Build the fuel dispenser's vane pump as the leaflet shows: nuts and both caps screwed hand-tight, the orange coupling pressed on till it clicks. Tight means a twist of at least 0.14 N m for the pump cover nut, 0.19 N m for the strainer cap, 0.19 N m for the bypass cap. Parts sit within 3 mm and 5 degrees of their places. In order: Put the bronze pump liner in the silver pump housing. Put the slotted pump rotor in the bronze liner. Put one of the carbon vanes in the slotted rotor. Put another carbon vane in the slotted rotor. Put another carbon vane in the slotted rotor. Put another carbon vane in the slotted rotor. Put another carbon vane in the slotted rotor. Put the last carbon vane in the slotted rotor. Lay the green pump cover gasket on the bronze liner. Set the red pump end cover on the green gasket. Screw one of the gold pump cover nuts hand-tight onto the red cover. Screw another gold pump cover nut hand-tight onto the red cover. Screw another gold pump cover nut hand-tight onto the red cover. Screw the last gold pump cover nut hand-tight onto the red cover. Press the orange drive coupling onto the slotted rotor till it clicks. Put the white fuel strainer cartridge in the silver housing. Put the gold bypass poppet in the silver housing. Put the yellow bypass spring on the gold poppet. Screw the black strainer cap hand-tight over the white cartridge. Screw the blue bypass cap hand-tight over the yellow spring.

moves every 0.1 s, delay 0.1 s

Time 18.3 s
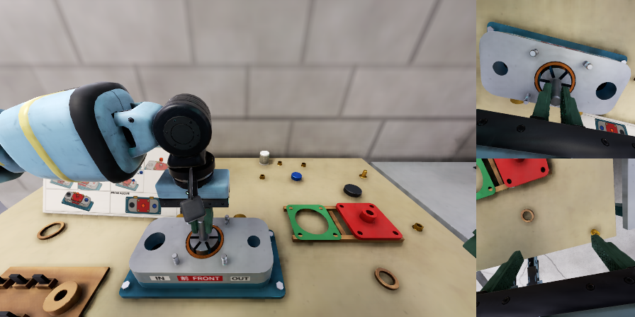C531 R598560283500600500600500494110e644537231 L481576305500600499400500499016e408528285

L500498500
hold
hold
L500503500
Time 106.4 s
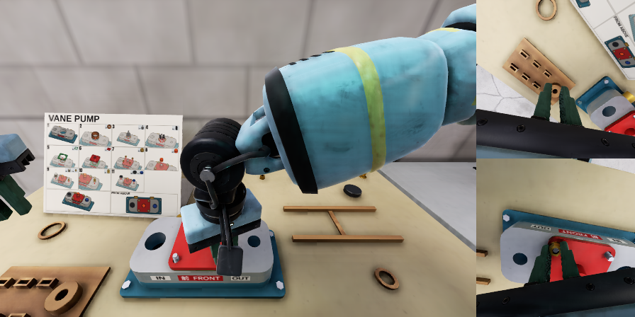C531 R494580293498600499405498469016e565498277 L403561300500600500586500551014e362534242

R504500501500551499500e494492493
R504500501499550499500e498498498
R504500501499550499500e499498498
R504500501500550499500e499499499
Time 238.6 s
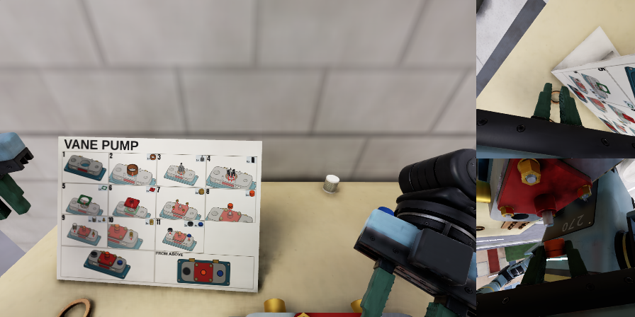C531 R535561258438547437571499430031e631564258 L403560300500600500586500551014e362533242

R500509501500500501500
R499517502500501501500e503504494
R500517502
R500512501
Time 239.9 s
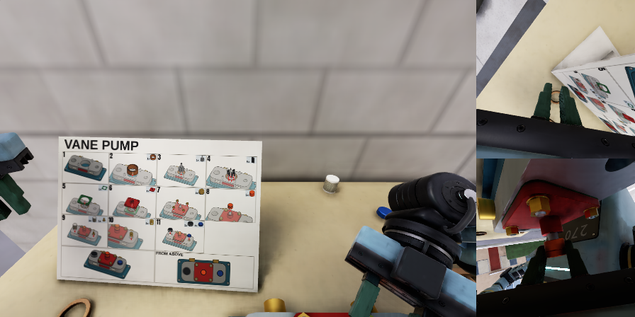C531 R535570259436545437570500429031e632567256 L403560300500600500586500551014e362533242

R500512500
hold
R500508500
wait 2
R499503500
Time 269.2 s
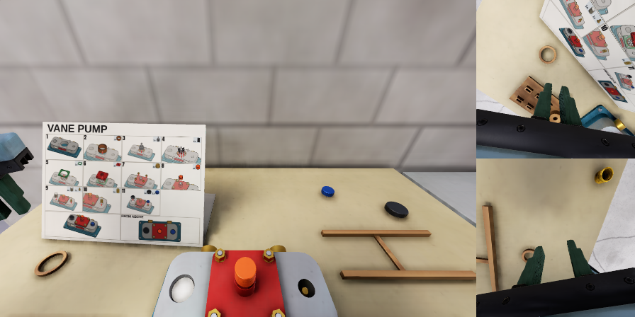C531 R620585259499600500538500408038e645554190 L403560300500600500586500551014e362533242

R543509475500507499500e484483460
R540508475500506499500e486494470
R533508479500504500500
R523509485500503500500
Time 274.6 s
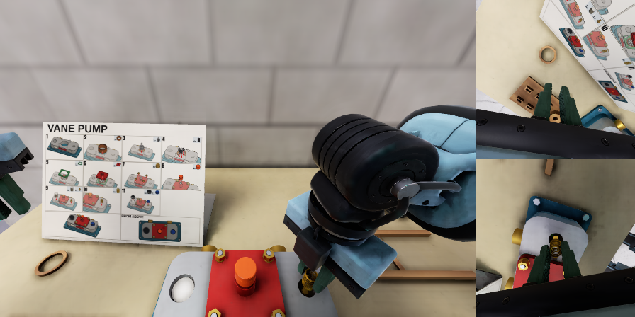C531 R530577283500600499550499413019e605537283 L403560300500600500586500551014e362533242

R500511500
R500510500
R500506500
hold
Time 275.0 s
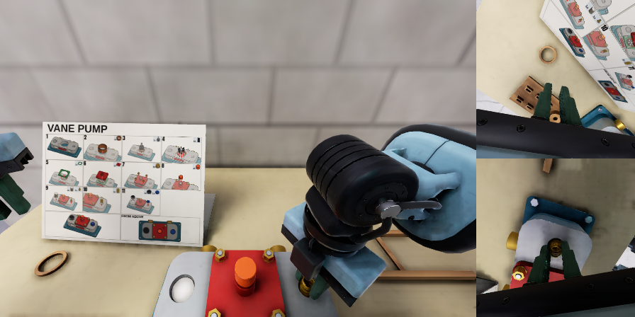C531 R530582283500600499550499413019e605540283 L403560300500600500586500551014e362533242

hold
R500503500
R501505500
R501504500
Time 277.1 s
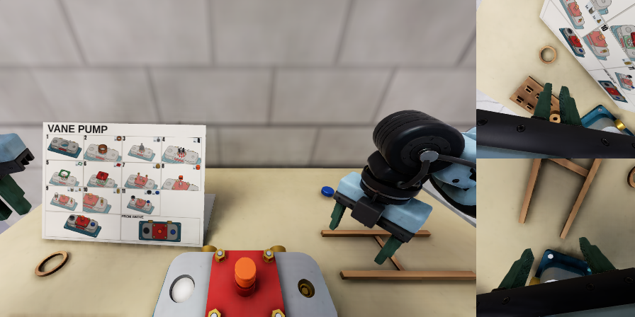C531 R561580302500600499558499418075e625544268 L403560300500600500586500551014e362534242

R544507527500496500500e513502484
R545508527501496499500
R544508527501496499500
R544509527500497499500
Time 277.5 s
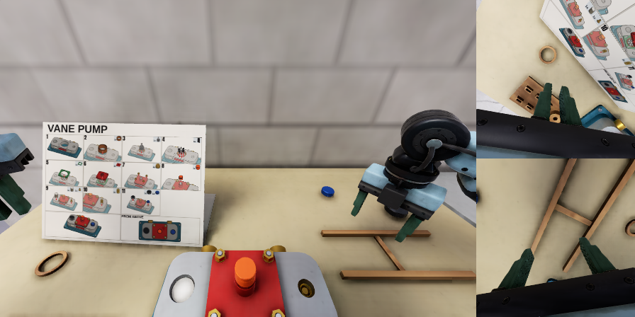C531 R581583314500600499562499422075e631545261 L403560300500600500586500551014e362534242

R543509527500497500500
R543510527501496500500
R543510527501496499500
R543511527501496499500
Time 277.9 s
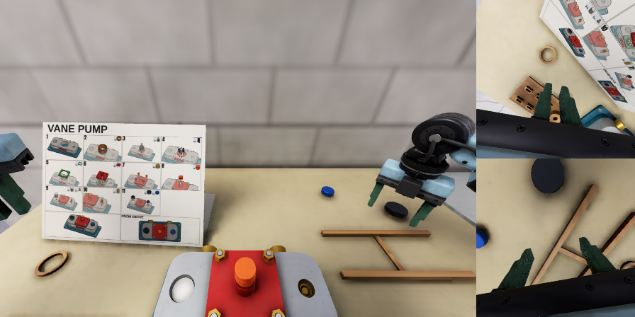C531 R600587326499600499567500425075e633548259 L403560300500600500586500551014e362534242

R540512526501496499500
R532511521
R523510515500498499500
R512506508
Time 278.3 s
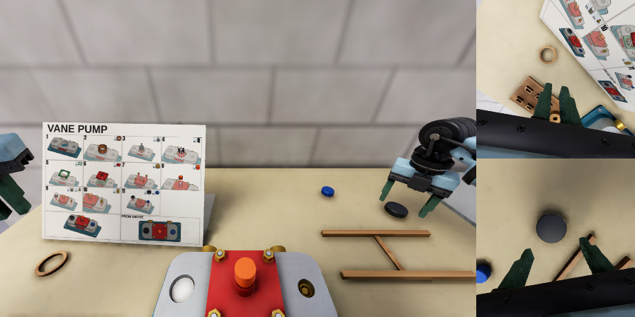C531 R616592336500600499570499428075e630549261 L403560300500600500586500551014e362534242

hold
R499499500501500500500
hold
R500501501
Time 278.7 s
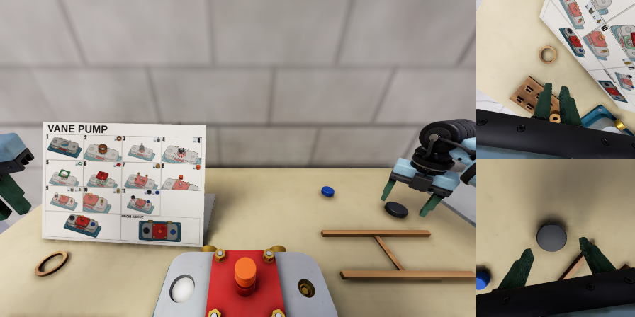C531 R618593337500600500571500429075e630549262 L403560300500600500586500551014e362534242

R501507506
R503513509501500500500
R502517506e498502504
R501516502
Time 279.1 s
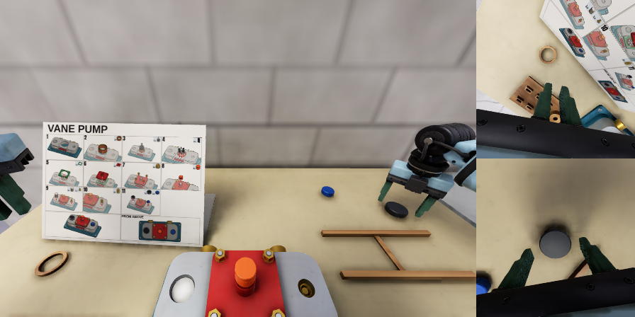C531 R619597340500600500570500429075e629550264 L403560300500600500586500551014e362534242

R500509501
hold
R500500500
R500500500500500500460
R500500500500500500460
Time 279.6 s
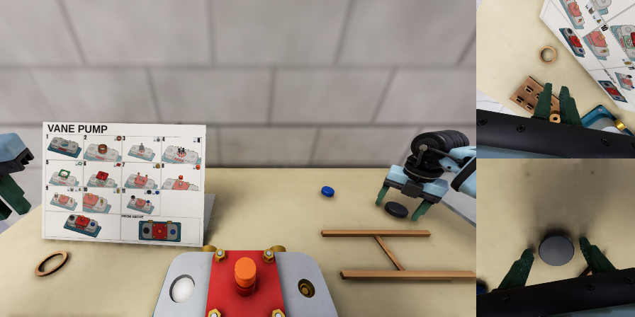C531 R619601340500600501571500429075e629551264 L403560300500600500586500551014e362534242

R500500500500500500460
R500500500500500500460
R500500500500500500490
R500500500500500500490
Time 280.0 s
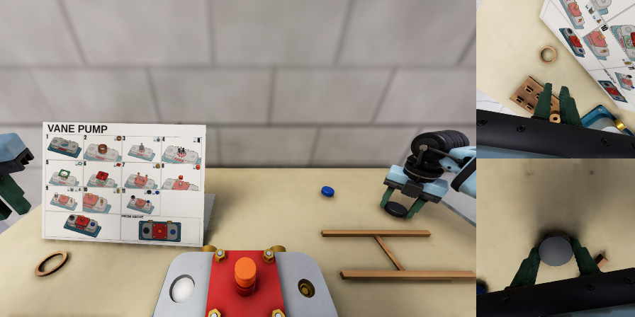C531 R619601340500600501571500429051e629551264 L403560300500600500586500551014e362534242

R500500500500500500490
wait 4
R493489499500496500500
R484478497500492500500
R470474495500487500500
R458475492500483500500
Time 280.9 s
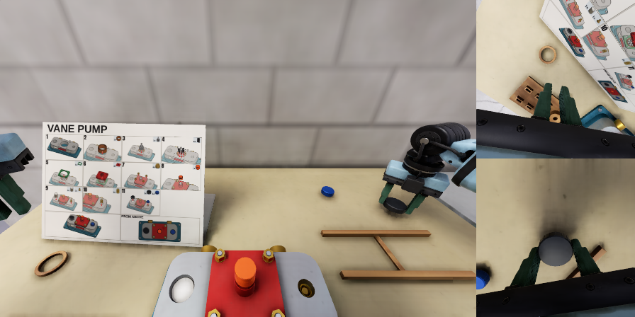C531 R614595339500600501576501435051e629549264 L403560300500600500586500551014e362534242

R452477491499482500500
R451480490499481500500
R450482489500481501500
R450483488500481501500
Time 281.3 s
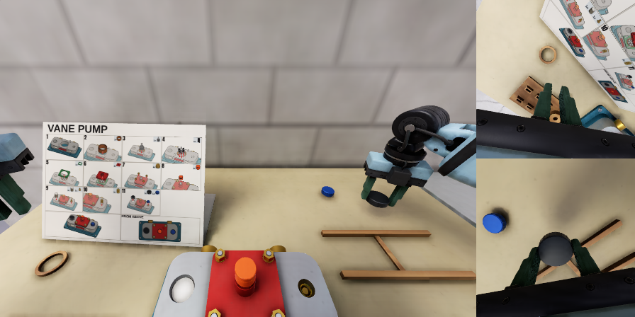C531 R593585335500600501591500460051e626547266 L403560300500600500586500551014e362534242

R451484487499482500500e487492513
R451484486499482500500e485489514
R451485485500481500500e484490514
R451486485500481501500e483484513 Le500500500
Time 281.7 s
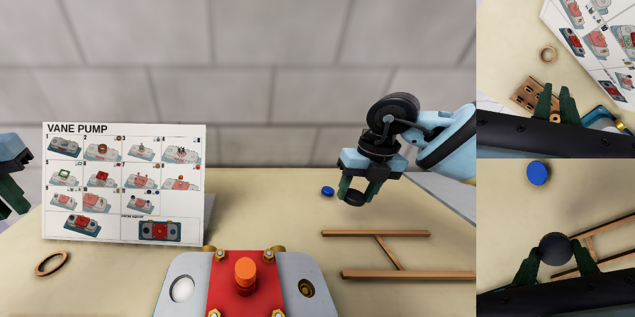C531 R571578329500600501599500487051e621543272 L403560300500600500586500551014e362534242

R451487484499481501500e480484515
R451486483500481500500e477489516
R451488482500482500500e476484514
R451488481500482500500e474480513
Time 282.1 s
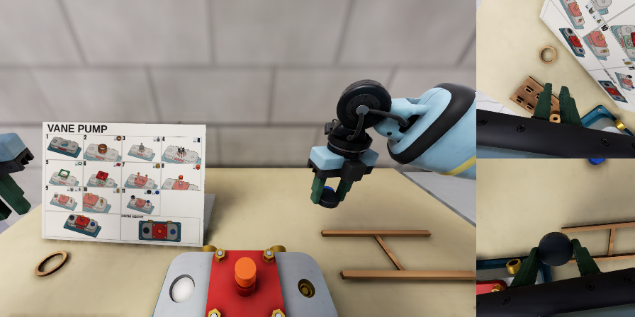C531 R549572321500600501599500516051e612537278 L403560300500600500586500551014e362534242

R451489479500481500500e473485513
R452490479500481500500e470490514
R452491479499481501500e468490513
R452492477499481501500
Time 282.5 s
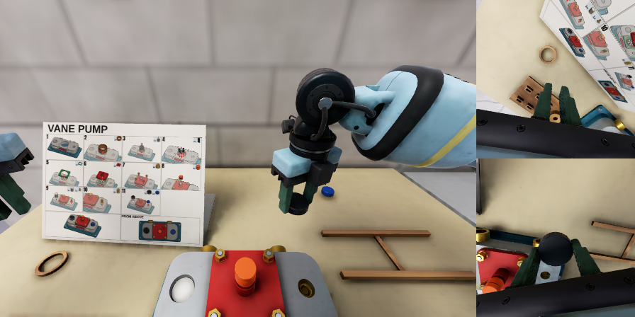C531 R528567312500600500590500544051e600531284 L403560300500600500586500551014e362534242

R453493476500482500500
R453494476500482500500
R453497475500481500500
R453499474500481500500
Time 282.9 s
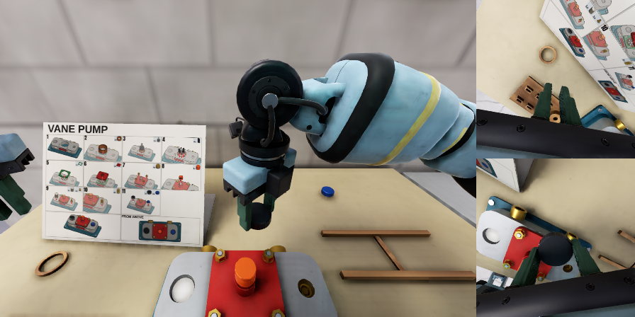C531 R507565302500600500574500567051e583527289 L403560300500600500586500551014e362534242

R454501473500481500500
R455505472500481501500e458498502
R458513473500482501500e461503501
R463520476500482500500e465506500
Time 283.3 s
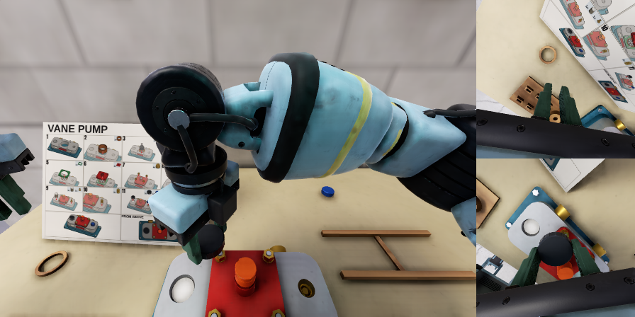C531 R487566289500600500551500586051e564526291 L403560300500600500586500551014e362533242

R474524483500485500500e475512501
R487522492500490500500e487514502
R496513497499494501500e498509502
R499505499
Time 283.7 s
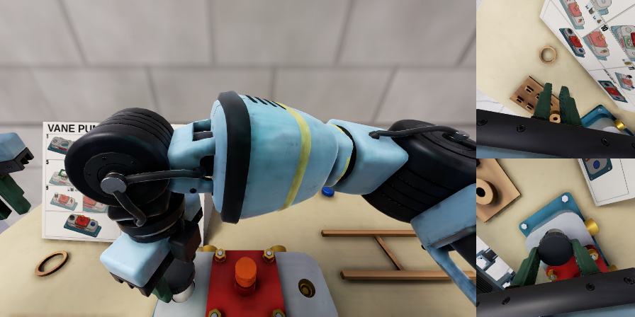C531 R477575283500600500533500594051e553531292 L403560300500600500586500551014e362534242

R500501500500500500500
hold
R500501500
R501508500
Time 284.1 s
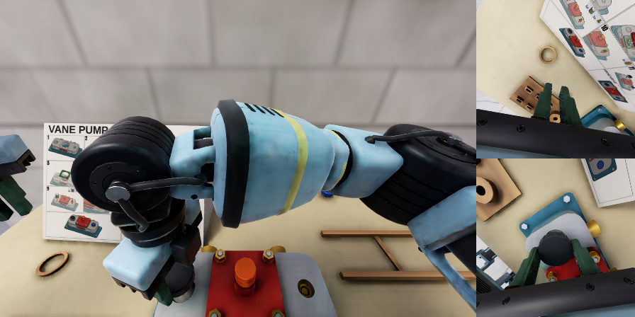C531 R477577283499600499532501595051e553532292 L403561300500600500586500551014e362534242

R501516499
R501516499
R501512500
R500506500
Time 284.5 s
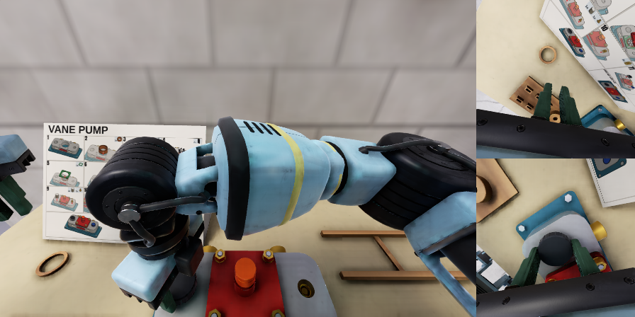C531 R477583283500600499532501595051e553535293 L403561300500600500586500551014e362534242

hold
hold
R500502500500523501500
R500502500500546501500
R500502500500554500500e500490498
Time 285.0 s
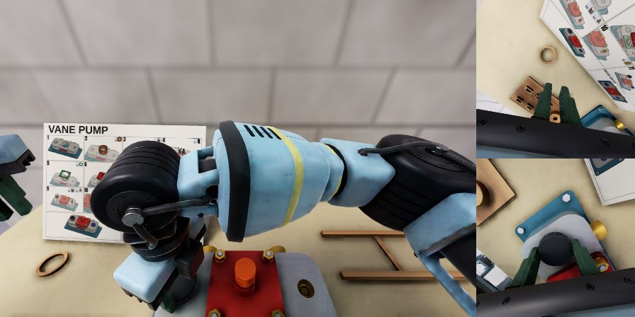C531 R477583283499600499545501589051e554535293 L403561300500600500586500551014e362534242

R500502500500555500500
R500502500500555501500
R501502501500554501500
R501502501500555501500
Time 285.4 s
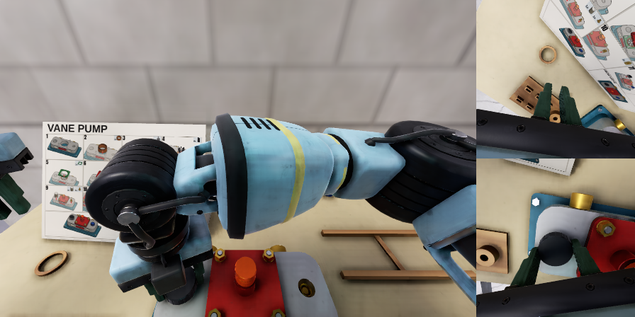C531 R477582283499600500596501528051e554531292 L403560300500600500586500551014e362533242

R501502501500555501500e501488497
R501502501500555501500
R502502501500555501500
R502501501501555501500
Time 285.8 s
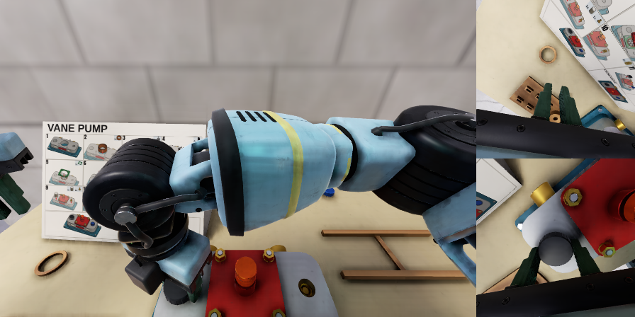C531 R477582283500600499586500449051e554526291 L403560300500600500586500551014e362533242

R502501501501554501500
R502501501501554501500e501487496
R503501501501555501500
R503501501501555501500
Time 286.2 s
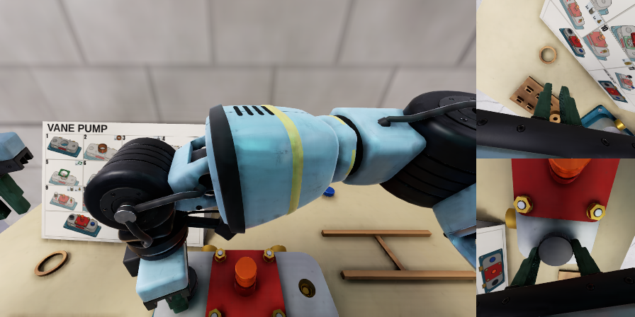C531 R477582283499600499522499402051e554522289 L403560300500600500586500551014e362533242

R503501500501554500500e499485494
R503501500500554500500
R503501500500555500500e499482492
R503501500500555500500
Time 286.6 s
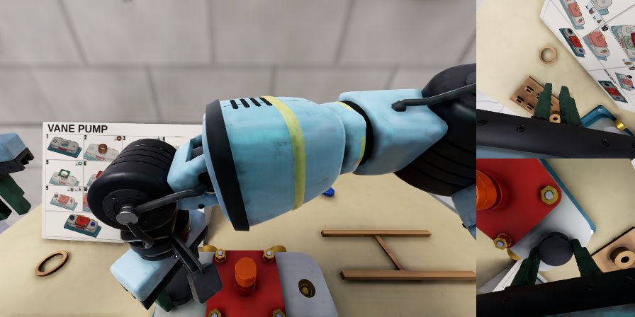C531 R477583283498600500443499418051e554516287 L403560300500600500586500551014e362534242

R503501500500555500500
R503501500500555500500
R503501500500555500500
R503501500500555501500e496481488
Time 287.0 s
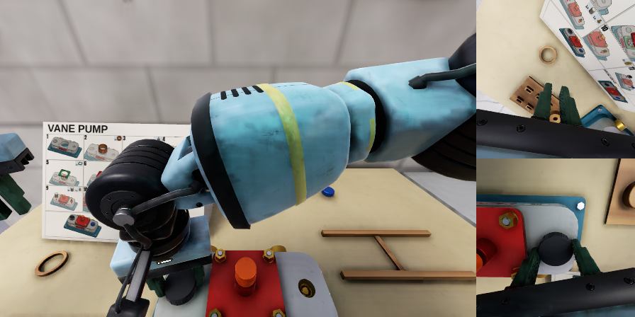C531 R477583283499600500401499486051e552509284 L403560300500600500586500551014e362534242

R503501500500555501500
R503501500500555501500
R502500500500551501500
R502500501500532501500
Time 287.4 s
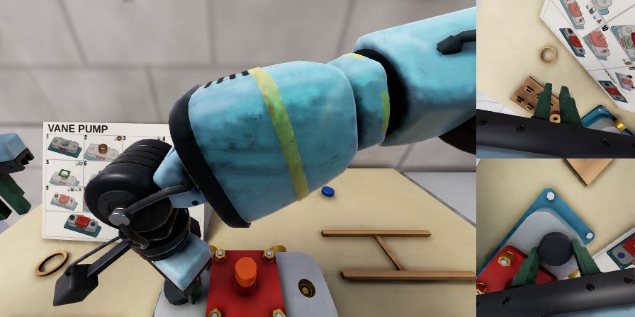C531 R477583283500600500423500563051e550502278 L403560300500600500586500551014e362534242

hold
R502500501
hold
R502500501501501500510
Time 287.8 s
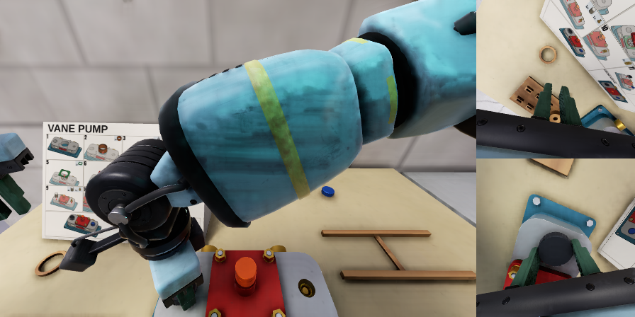C531 R477583283499600499443500582051e549499276 L403560300500600500586500551014e362534242

R502500501501501500508
hold
R500500500
hold
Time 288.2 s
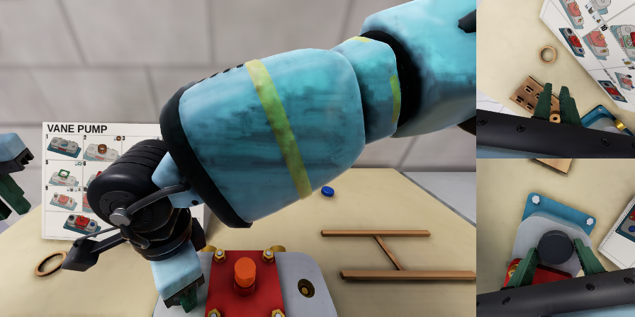C531 R477583283499600500444500583059e549499276 L403560300500600500586500551014e362534242

hold
R499500500499496500500e502509507
R499501500499477499500e508526520
R499501500500458499500
R500500500500450500500
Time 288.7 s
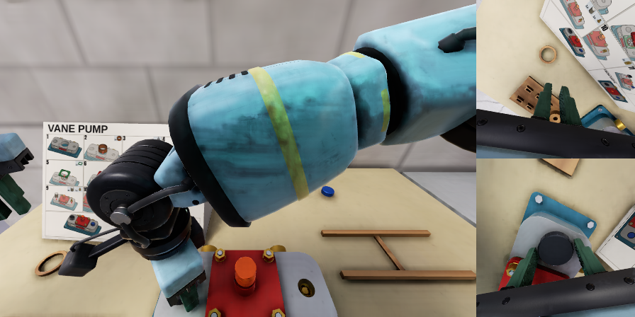C531 R477583283500600499432501573059e550504280 L403560300500600500586500551014e362534242

R500500499500447500500
R500500500500447500500
R500500500500447500500
R500501500500448499500
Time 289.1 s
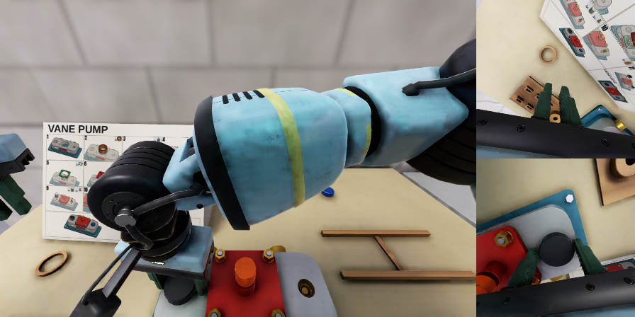C531 R477583283500600500400500503059e553513285 L403560300500600500586500551014e362534242

R500501500500447499500
R499500500499447500500
R499500500499448500500
R500500499500448500500
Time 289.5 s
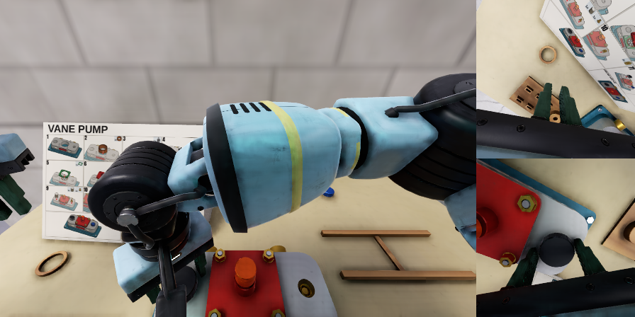C531 R477583283500600499429499430059e554520289 L403560300500600500586500551014e362534242

R500500499500447500500
R500500500500447500500
R500500500500447500500
R500500500500447500500e499508502
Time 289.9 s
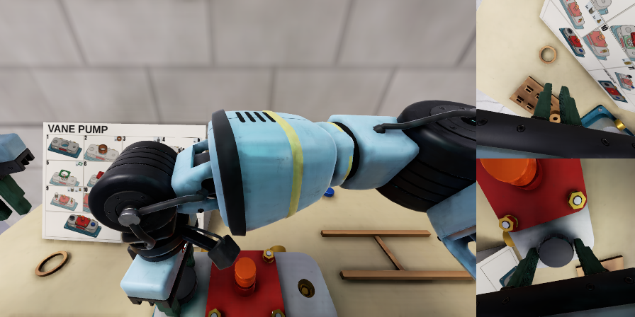C531 R477583283500600499501499400059e554526291 L403560300500600500586500551014e362534242

R499501500500447500500
R500500500500447499500e500504501
R500500500500447499500e500500500
R500500500500448500500
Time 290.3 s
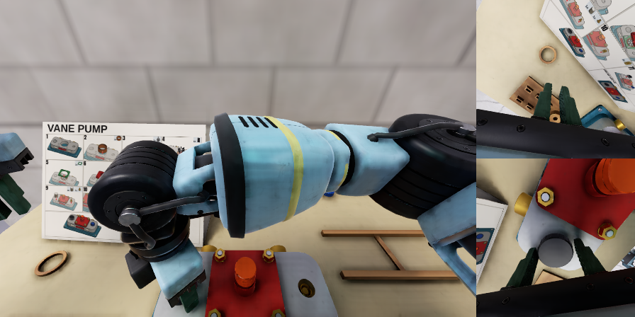C531 R477583283500600499573500432059e554529291 L403560300500600500586500551014e362534242

R500500499500448500500
R500500500500447500500
R499500500500447499500
R500500500500447499500
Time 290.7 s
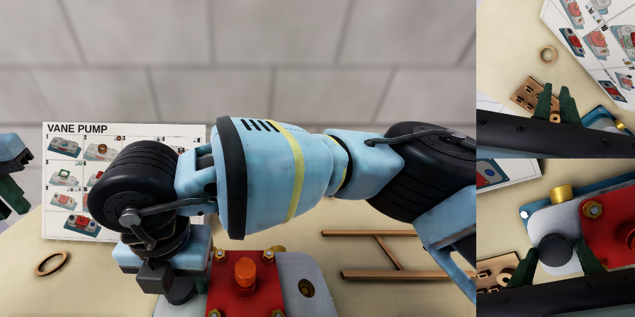C531 R477583283499600500600501505059e554532292 L403560300500600500586500551014e362534242

R500500499500447500500
R500501500500448500500e500505501
R500500500500451499500
R500500500500470499500
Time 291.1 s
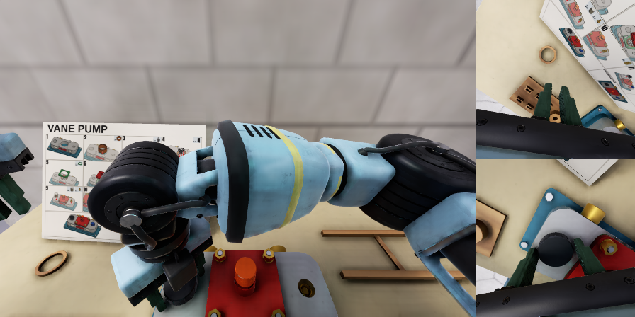C531 R477583283499600500566501576059e553535293 L403560300500600500586500551014e362534242

R500500500500490500500
R500500500
R500500500500500500460
R500500500500500500460
